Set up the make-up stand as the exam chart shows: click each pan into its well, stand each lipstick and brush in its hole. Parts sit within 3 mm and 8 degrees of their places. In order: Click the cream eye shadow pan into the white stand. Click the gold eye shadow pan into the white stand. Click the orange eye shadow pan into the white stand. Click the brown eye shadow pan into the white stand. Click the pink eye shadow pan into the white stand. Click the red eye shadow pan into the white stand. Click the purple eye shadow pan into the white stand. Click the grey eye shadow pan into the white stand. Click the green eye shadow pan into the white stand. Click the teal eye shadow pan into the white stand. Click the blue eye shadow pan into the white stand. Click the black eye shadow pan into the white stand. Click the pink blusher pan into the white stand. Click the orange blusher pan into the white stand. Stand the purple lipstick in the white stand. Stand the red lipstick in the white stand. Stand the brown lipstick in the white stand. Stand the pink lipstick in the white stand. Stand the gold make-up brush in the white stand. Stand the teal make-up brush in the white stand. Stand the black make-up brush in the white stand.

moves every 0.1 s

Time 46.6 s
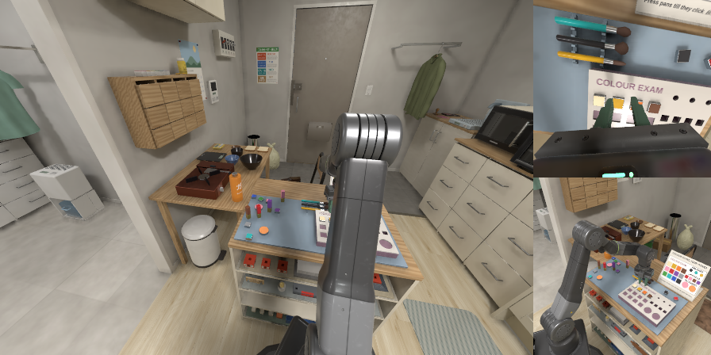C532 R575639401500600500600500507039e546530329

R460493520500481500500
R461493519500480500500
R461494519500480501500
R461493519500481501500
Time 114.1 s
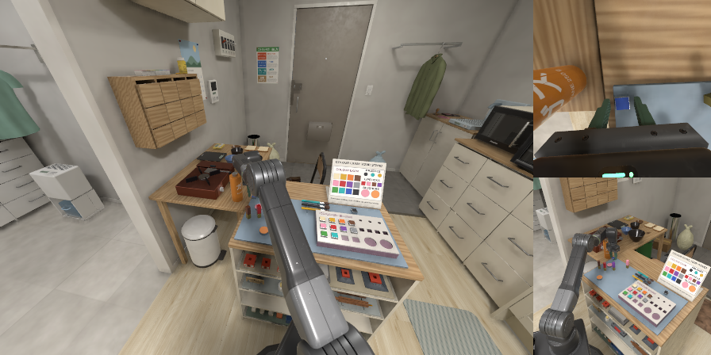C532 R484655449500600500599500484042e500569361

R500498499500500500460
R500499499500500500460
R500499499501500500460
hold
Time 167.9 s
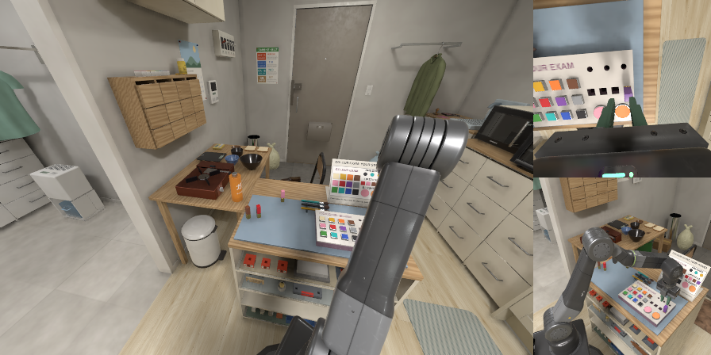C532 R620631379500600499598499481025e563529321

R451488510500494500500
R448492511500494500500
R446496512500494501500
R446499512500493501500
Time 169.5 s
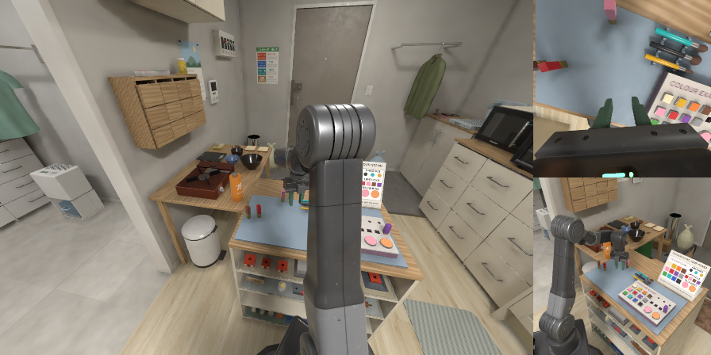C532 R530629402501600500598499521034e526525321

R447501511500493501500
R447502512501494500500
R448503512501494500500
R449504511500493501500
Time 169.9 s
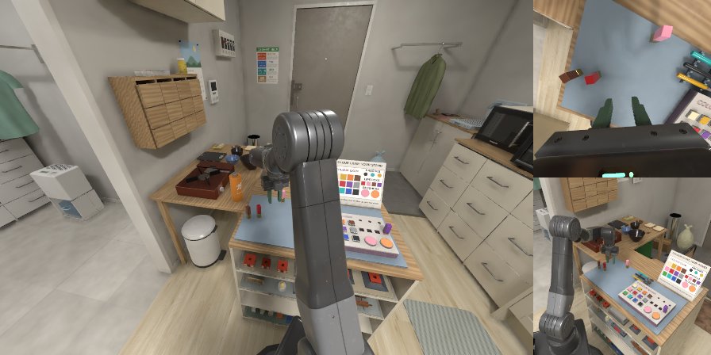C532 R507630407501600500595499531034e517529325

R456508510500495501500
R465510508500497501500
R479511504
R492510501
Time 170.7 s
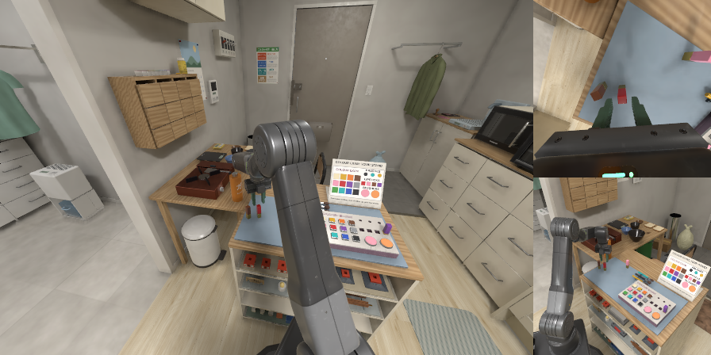C532 R492636411500600500593500536034e509534331

hold
hold
R501499499
R502499499
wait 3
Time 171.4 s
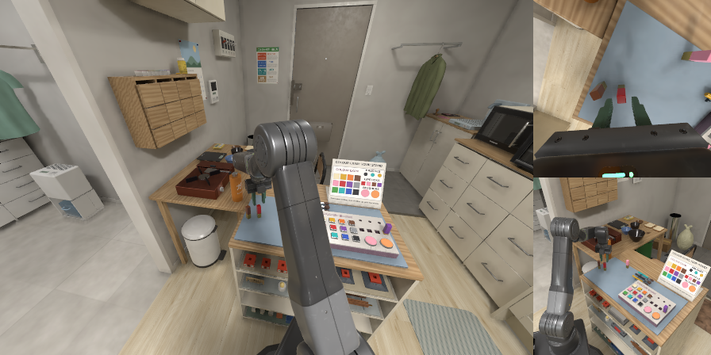C532 R492636411500600500593500536034e509534331

R500506498
R499513498501501500500
R499516498
R500514498
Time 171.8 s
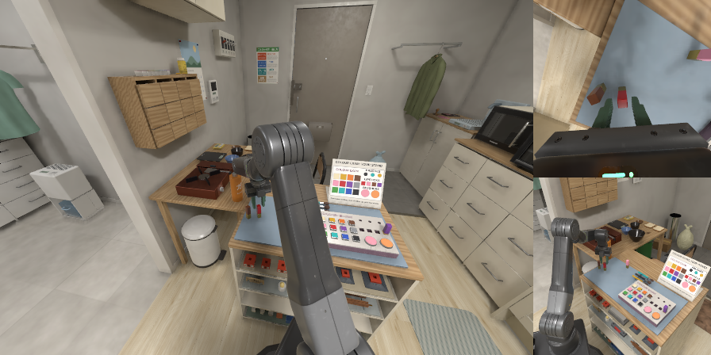C532 R492640411500600500594500535034e508535332

R501510499
R501506500
hold
hold
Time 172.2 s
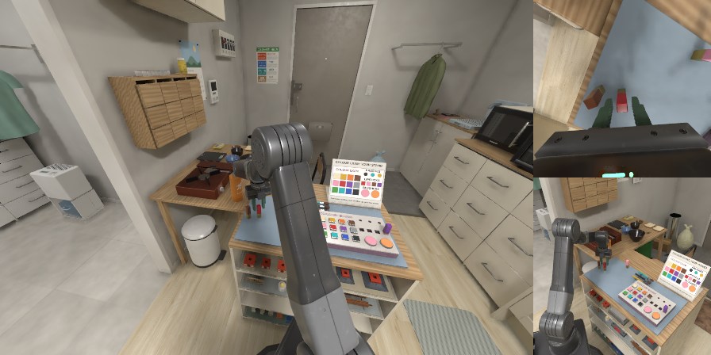C532 R492644411500600500594500535034e508536333

R500499499500500500466
hold
hold
R501500499
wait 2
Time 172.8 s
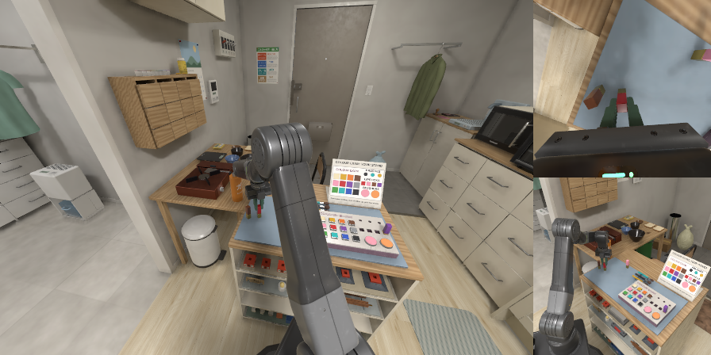C532 R492644411500600500594500535017e508536334

hold
hold
R501493499
R504487498
R516483495500501500500
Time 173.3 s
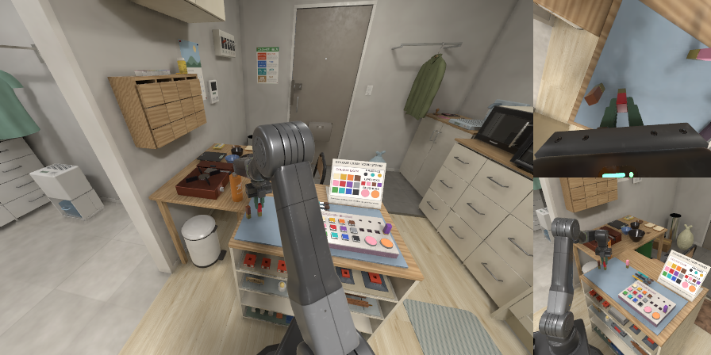C532 R493640410500600500594500535017e508535332

R530483492500503500500
R543485489500505500500
R551488487500507500500
R555491485500509500500
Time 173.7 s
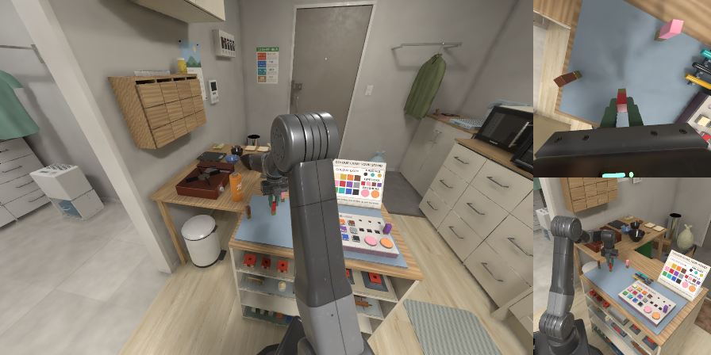C532 R512635406499600500596500527017e517529327

R556493485500509499500
R556494486500508499500
R555494486500508499500
R555495485500509500500
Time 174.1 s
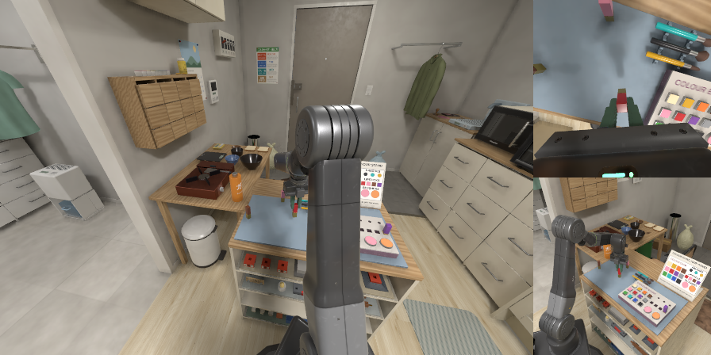C532 R536633400500600500599500514017e527525322

R555494486500509500500
R556495486499508499500
R556494486500508499500
R556494485500509500500
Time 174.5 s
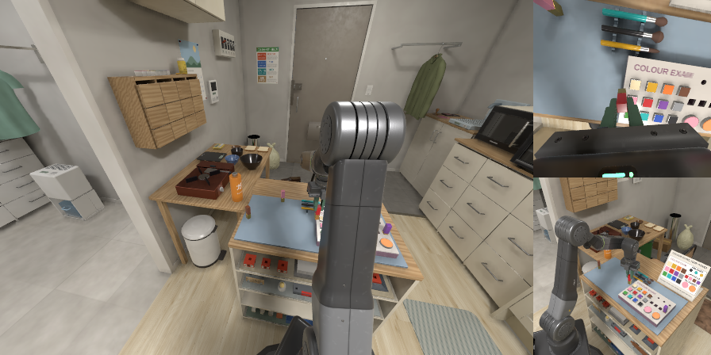C532 R560630394500600500600500501017e536523318

R555495485500509500500
R555496486500508499500
R555496486500508499500
R555497485500509499500
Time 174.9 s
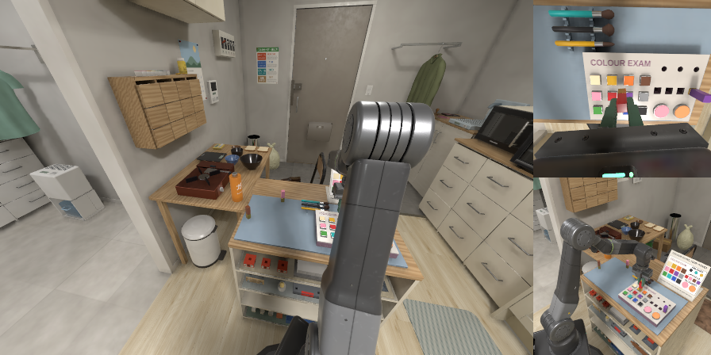C532 R583629388500600500599500489017e545523317

R554499486500508499500
R548502487500506500500
R539505490500504500500
R523509493500502499500
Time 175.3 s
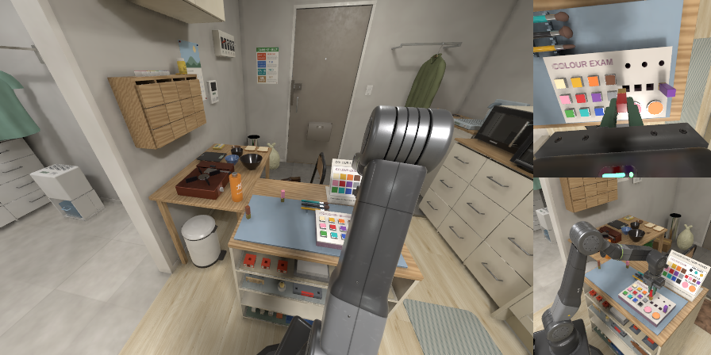C532 R602631383499600500598501480017e554525318

R509510497500501499500
R502506499
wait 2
R499499499
hold
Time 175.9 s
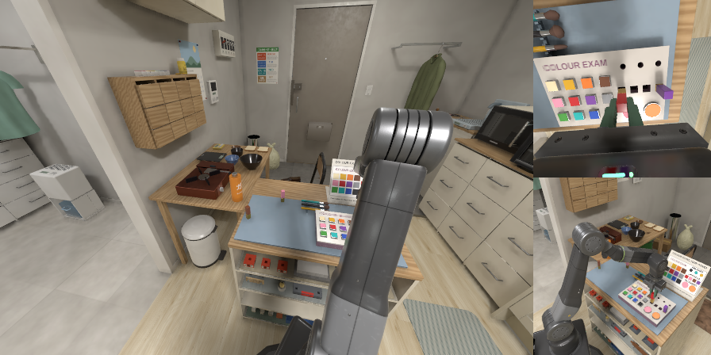C532 R603633382500600500598500480017e555526319

hold
R499500500
R498500500
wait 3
R500502498
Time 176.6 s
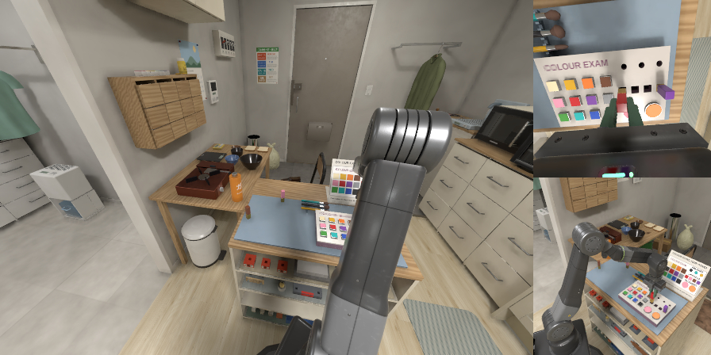C532 R603633383500600500598500480017e555526319

R501504498499500500500
R501505499
R500505499
R499505499
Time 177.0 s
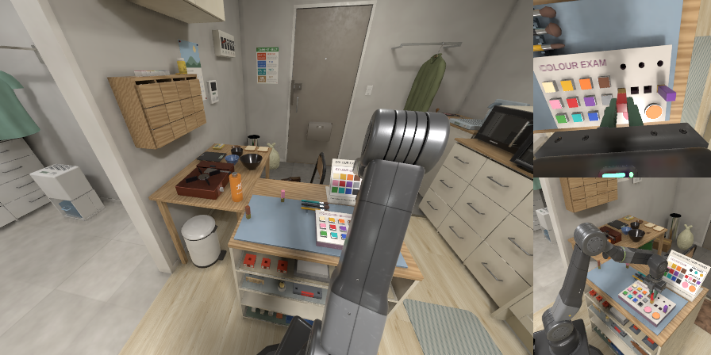C532 R603636382500600499598500480017e556527321

R499504499
hold
R500500499
hold
hold
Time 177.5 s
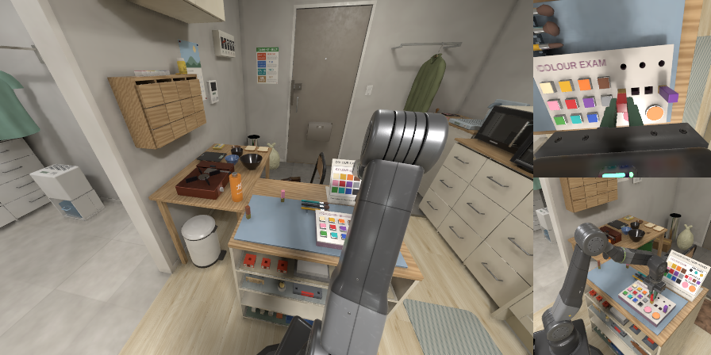C532 R603637382500600499598500480017e556527321

R500505499
R500510499
R500511499
R499508499500500500510
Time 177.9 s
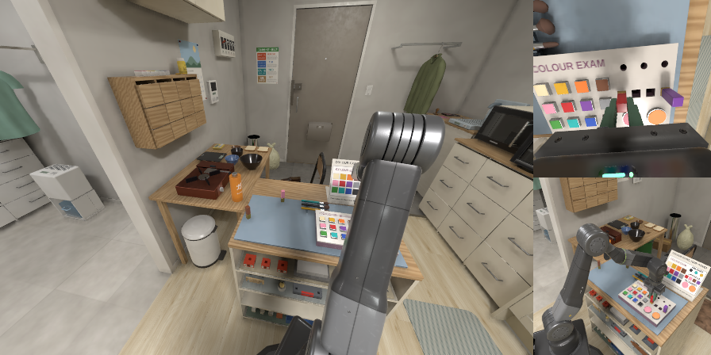C532 R603641382500600499598500480017e557529323

R499504499500500500508
hold
R500499499
hold
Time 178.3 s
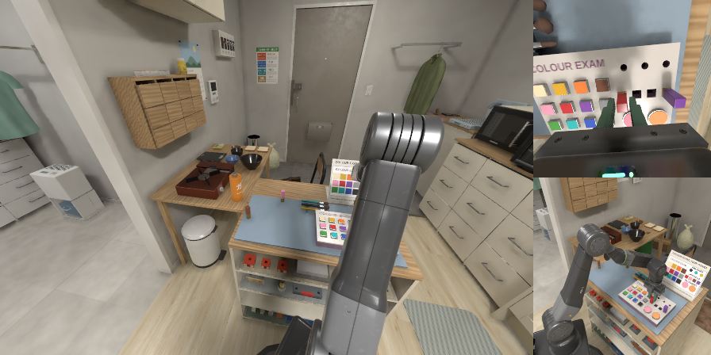C532 R603642382500600499598500480025e557529323

hold
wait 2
R500493499
R500486499
R499476500
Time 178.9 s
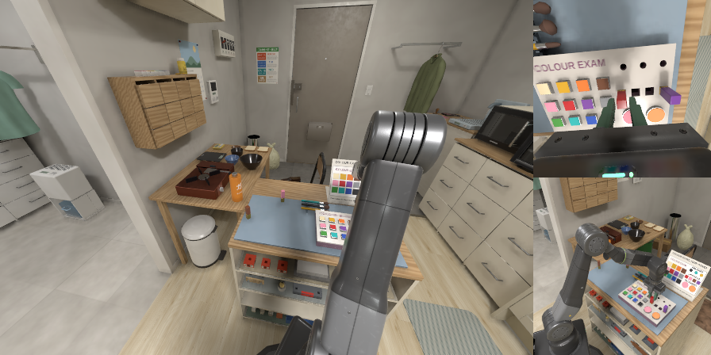C532 R603638382500600499598500480025e557528322

R495471501
R483475503500501500500
R469483505500502500509
R456490508500505500500
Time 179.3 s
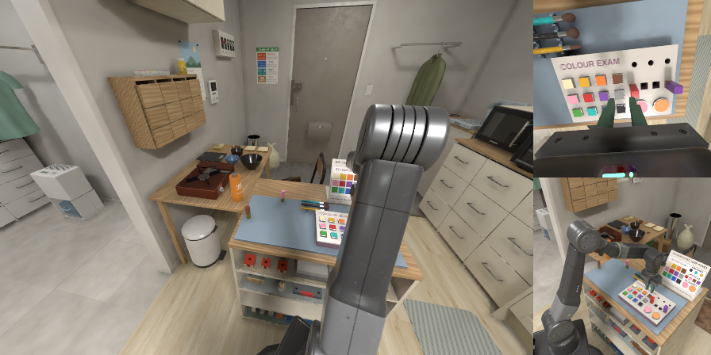C532 R594628385500600499597500478025e551525317

R448495510500508500500
R445499511500509500500
R445501511501509500500
R445501510501509501500
